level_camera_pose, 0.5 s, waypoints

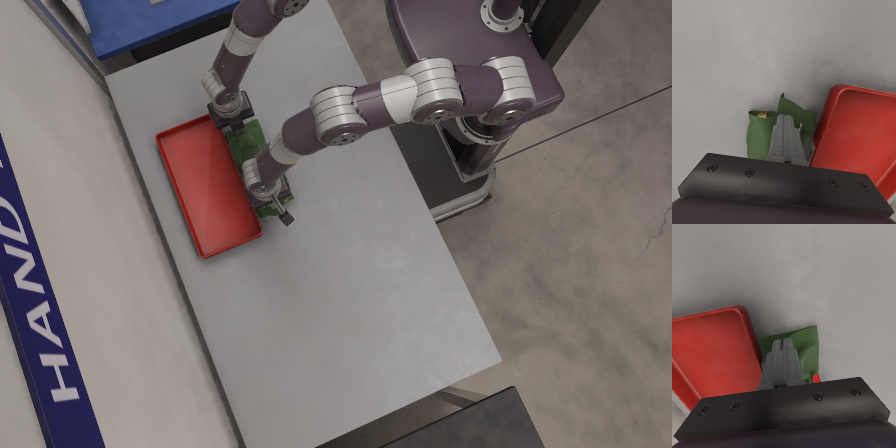R -260 1421 568, -1 100 0, 92 1 38, 2. L -169 1433 378, 1 100 0, -92 1 -38, 0. Base. Camera 1462, -1 98 22, 100 1 0
R435855392499600500592501538002 L458858344501600500408501462000 B500500500

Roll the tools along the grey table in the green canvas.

R435855392499600500593501537005 L458856345501600501408501462000 B500501500
